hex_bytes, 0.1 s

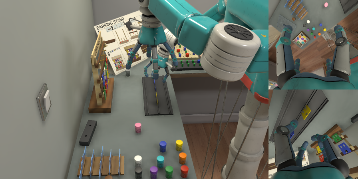R 72 659 1147, -35 94 2, -94 -35 7, 72, tips 0 -58 123, 1 0 119, 0 28 123, -30 0 123. L 44 384 747, 0 100 0, -9 0 100, 126, tips 0 73 123, 73 0 123, 0 -73 123, -73 0 123. Base. Camera 812, -2 54 84, 100 3 0

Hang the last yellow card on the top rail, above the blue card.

86075D86E86D8087F76C8800800800800800800800800800800800800800800800800800800000800800800800800800800800800800800800800800800
